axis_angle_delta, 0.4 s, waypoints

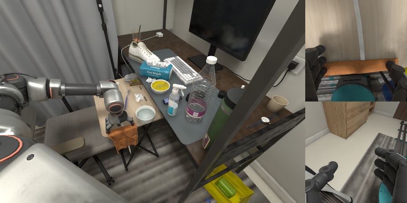R -77 -390 671, -90 16 -41, 11 98 14, 70, tips 0 -45 145, 23 43 146, 0 43 146, -23 43 146. L 443 409 666, 11 14 -98, 67 -74 -3, 114, tips 0 67 145, 23 -64 146, 0 -65 147, -23 -65 146. Base. Head 28 45. Camera 121 38 1312, 63 33 -71, 47 -88 0

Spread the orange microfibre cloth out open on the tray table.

right position: 0.0 0.0 0.0; gripper: 7.0; thumb: 0.0 0.0 0.0; index: 0.0 0.0 0.0; middle: 0.0 0.0 0.0; ring: 0.0 0.0 0.0
left position: -0.1 0.1 -0.3; rotation: 0.65 0.76 -0.03 0.8; gripper: 11.1; thumb: 0.0 -0.3 0.0; index: 0.0 -0.1 0.0; middle: 0.0 -0.1 0.0; ring: 0.0 0.0 0.1
base: 0.0 0.0 0.0
head: -0.1 0.0
